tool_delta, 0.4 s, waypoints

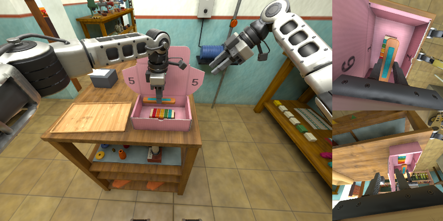R 189 211 471, -60 79 13, -5 12 -99, 40. L -27 312 412, 0 100 0, -6 0 -100, 30. Base. Head 0 43. Camera 427, 0 68 73, 100 0 0

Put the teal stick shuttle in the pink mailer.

R500500500500500500500 L509498500501500503490 B500500500 E499500
